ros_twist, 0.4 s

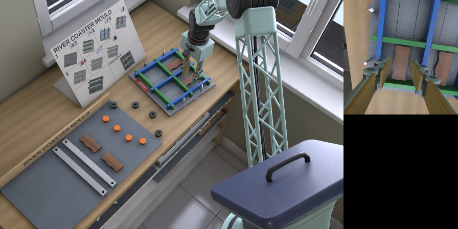R 671 -470 863, 0 0 -100, 99 -14 0, 50. Camera 72 567 2289, 30 -47 -83, -76 -65 9

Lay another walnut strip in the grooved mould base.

twist: {linear: {x: 0.025, y: 0.154, z: 0.053}, angular: {x: 0.00, y: 0.01, z: -0.43}}
gripper: {position: 0.050}
